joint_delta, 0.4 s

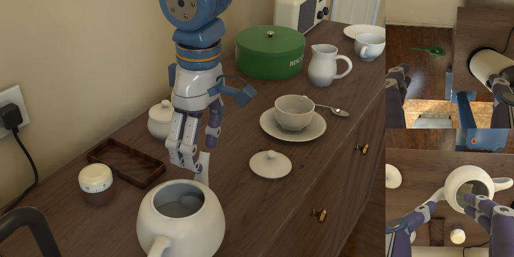R joints 155 20 104 -22 -51 -90, 516 -315 176, 0 1 -100, -9 100 1, 45, tips 0 -31 146, 12 31 147, -12 32 147. L joints 136 0 51 0 -83 90, 664 226 299, 2 0 -100, 0 -100 0, 126, tips 0 75 145, 12 -74 147, -12 -74 147. Torso joints 688. Camera 218 85 560, 51 -65 -57, -80 -59 -4

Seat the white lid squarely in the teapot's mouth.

R513686445313419396490t500507499i500494499m500495499 L501500501500500500500
